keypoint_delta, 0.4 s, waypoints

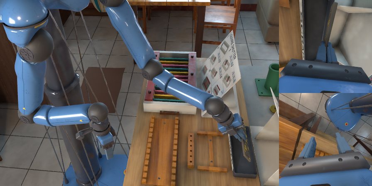R -194 992 770, 0 100 0, -50 0 86, 60. L 388 1023 839, 60 80 -8, 79 -60 -11, 7. Base. Camera 1118, -4 66 75, 100 6 0

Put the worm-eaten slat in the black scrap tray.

R500500500 L500540500494503501505495499 B500500500
